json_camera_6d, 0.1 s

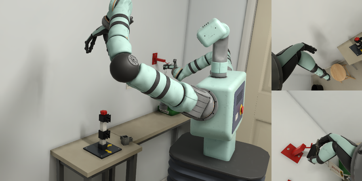R 211 -163 2131, -73 -23 65, 68 -10 73, 39, tips 12 13 104, 17 61 105, 3 67 104. L -144 -152 1253, -6 95 29, 89 18 -43, 81, tips 13 10 103, 18 -89 104, 3 -89 105. Base. Camera 826, 6 -95 -29
{"right": {"position": [0.211, -0.163, 2.131], "rotation": [0.101, -0.968, -0.230, 0.677, -0.102, 0.729], "gripper": 0.039, "thumb": [0.012, 0.013, 0.104], "index": [0.017, 0.061, 0.105], "middle": [0.003, 0.067, 0.104]}, "left": {"position": [-0.144, -0.152, 1.253], "rotation": [0.462, -0.235, 0.855, 0.885, 0.184, -0.427], "gripper": 0.081, "thumb": [0.013, 0.010, 0.103], "index": [0.018, -0.089, 0.104], "middle": [0.003, -0.089, 0.105]}, "base": [0.000, 0.000, 0.000]}

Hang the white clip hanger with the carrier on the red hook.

{"right": {"position": [0.204, -0.172, 2.133], "rotation": [0.107, -0.967, -0.232, 0.690, -0.096, 0.717], "gripper": 0.024, "thumb": [0.018, 0.028, 0.102], "index": [0.018, 0.054, 0.104], "middle": [0.004, 0.058, 0.102]}, "left": {"position": [-0.144, -0.152, 1.251], "rotation": [0.462, -0.237, 0.855, 0.885, 0.184, -0.427], "gripper": 0.081, "thumb": [0.013, 0.010, 0.103], "index": [0.018, -0.089, 0.104], "middle": [0.003, -0.089, 0.105]}, "base": [0.000, 0.000, 0.000]}
